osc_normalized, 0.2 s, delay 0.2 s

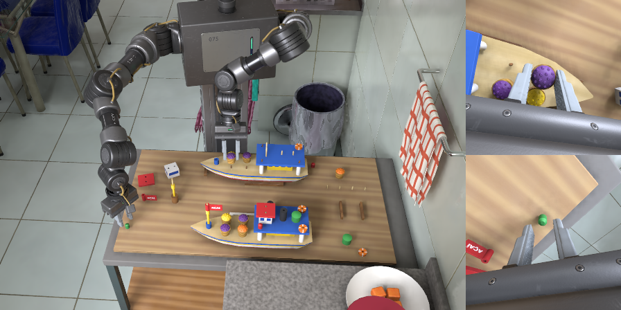R 634 -437 57, 0 0 -100, 65 -76 0, 29. L 462 -55 117, 38 -6 -92, -16 -99 0, 32. Base. Camera 1683 -233 1328, -71 11 -70, 16 99 -1

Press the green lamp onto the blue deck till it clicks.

[0.000, 0.000, 0.000, 0.000, 0.000, 0.000, 0.47, 0.000, 0.000, 0.000, -0.001, -0.002, -0.015, 0.59, 0.000, 0.000, 0.000]
